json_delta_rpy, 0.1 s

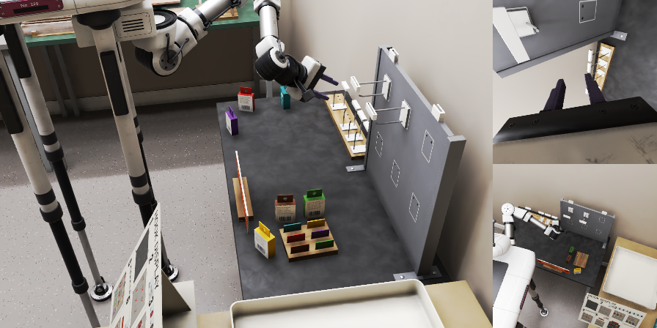R 683 -196 1039, 80 17 -57, -57 -9 -82, 38. Base. Camera 173 -1351 1769, 17 76 -62, 97 -26 -5

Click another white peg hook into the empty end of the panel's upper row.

{"arm": {"position": {"x": 12.5, "y": 13.3, "z": -16.2}, "rotation": {"roll": 0.4, "pitch": 4.0, "yaw": -0.4}}}
